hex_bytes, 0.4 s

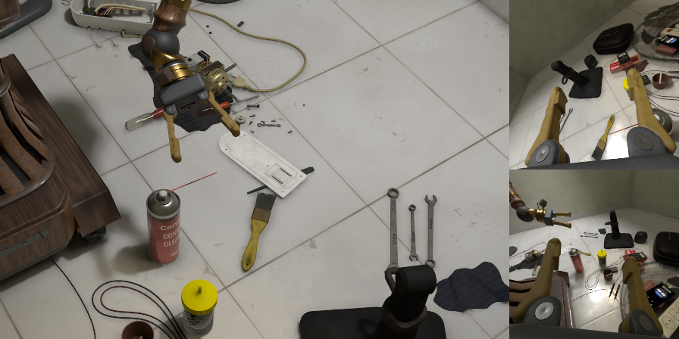R -365 948 603, 95 15 26, 19 36 -91, 100. L -4 1009 851, 45 30 -84, -89 25 -38, 100. Camera 1371, 7 78 62, 100 -8 0

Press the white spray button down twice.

800800800800800800000618A9A79C8C46005B7000
